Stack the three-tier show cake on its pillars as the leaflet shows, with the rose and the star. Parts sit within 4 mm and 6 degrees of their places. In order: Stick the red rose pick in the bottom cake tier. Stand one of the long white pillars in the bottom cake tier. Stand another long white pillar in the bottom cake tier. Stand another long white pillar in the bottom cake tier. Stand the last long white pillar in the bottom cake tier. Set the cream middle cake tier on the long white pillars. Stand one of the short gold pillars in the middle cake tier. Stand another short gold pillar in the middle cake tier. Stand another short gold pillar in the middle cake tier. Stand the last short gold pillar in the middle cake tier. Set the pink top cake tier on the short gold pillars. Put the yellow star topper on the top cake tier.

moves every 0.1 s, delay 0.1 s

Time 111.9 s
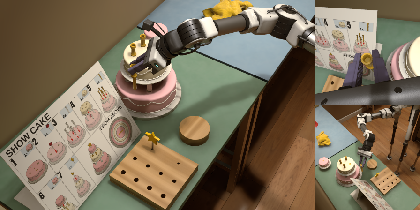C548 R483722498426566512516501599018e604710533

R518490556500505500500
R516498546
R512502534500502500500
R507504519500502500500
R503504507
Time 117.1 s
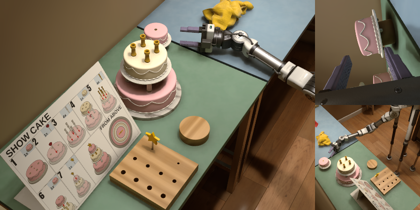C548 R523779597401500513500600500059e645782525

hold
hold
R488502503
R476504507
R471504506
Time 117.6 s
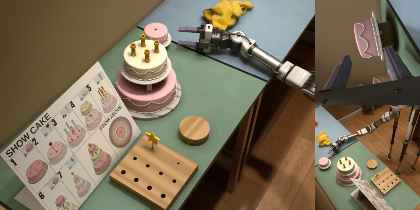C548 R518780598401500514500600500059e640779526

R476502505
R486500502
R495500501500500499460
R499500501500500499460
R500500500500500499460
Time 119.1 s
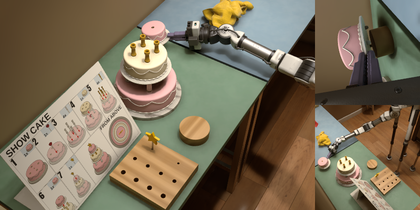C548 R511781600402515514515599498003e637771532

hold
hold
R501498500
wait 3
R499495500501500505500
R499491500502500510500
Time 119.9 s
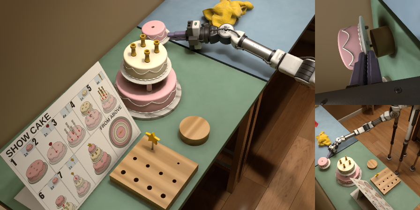C548 R511780600402513514513599498003e636771532

R500489499501500511500
R500485499501500509500
R500474500
R500462500
R501451501500500501500
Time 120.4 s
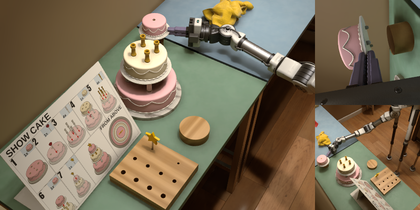C548 R510771600401501514501600500003e635774529

R501449500
R500457500500500501500
R500471500
R500486500
R500495500
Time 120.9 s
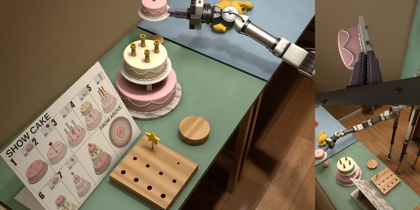C548 R511750600401500514500600500003e640765537

hold
hold
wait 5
B499502500
B496509500
B493518500
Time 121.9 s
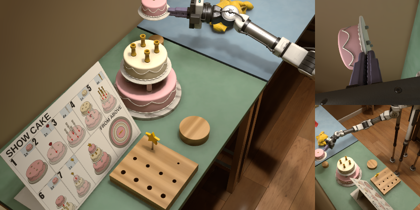C548 R510751599401500514500600500003e639765536

R499499498 B489526500
B487532500
B485536500
B485537500
B486534500
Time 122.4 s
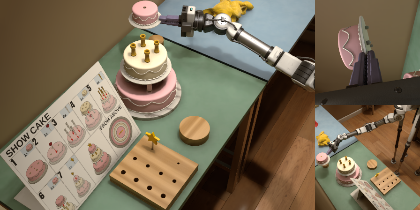C548 R501751585401500514500600500003e631765524

B488529500
B491522500
B495514500
hold
hold
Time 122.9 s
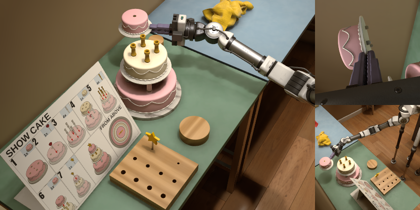C548 R493750574401500514500600500003e623765511

hold
hold
hold
hold
hold
R501488499
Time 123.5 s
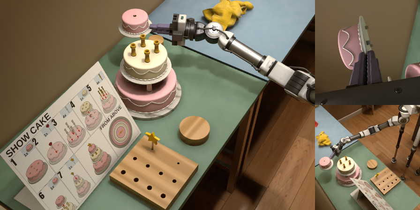C548 R494750575401500514500600500003e623765512

R502476496
R507463489500501501500
R513457480501503501500
R518458468501503501500e540483513
R519465458500503501500e537491507
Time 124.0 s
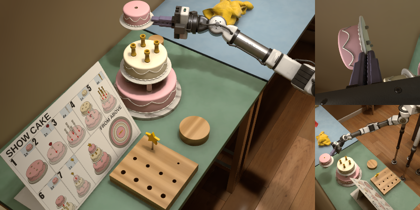C548 R498735569401500517500600501003e635758518

R515474451500503502500e521513494
R509480448500503502500e503533482
R504487446500504502500e490541475
R501493445500504502500e483541472
R499499452500504502500e483535473
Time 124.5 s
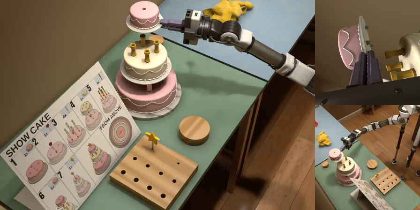C548 R504724545403498523499600502003e639768512

R498503463500503501500e486527477
R498504478
R499505490
hold
hold
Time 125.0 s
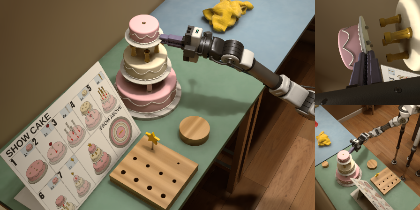C548 R503726528404497527497600501003e634780502

hold
hold
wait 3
R500508502
R501516504500500500500
R501514503
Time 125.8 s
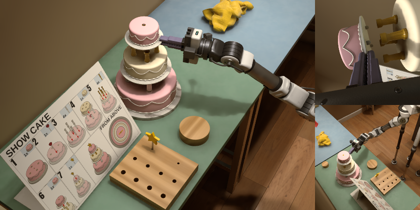C548 R503729529404497527498600502003e634782501

R501506501
R500504500500500500500
R500506500
R500506500
R500504500
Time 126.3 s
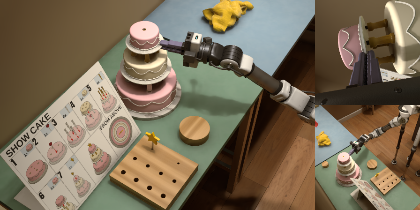C548 R504733530404498527498600501003e635783499

R500502500
R500502500500500500517
hold
hold
hold
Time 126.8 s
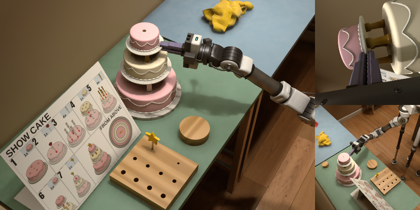C548 R504734530404498527498600501014e635784499

hold
hold
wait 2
R513500496e512502499
R525500491501499499500
R529502484504495495500
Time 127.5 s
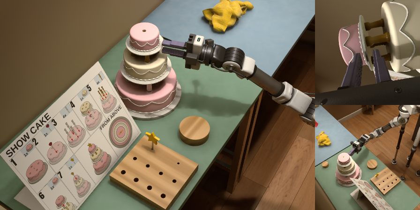C548 R509734528404498526499600502020e640785498

R524505476507490491500
R516509471510485487500e534471524
R508512468512482484500e530457533
R503514468513481483500e521449536
R500514469513481483500
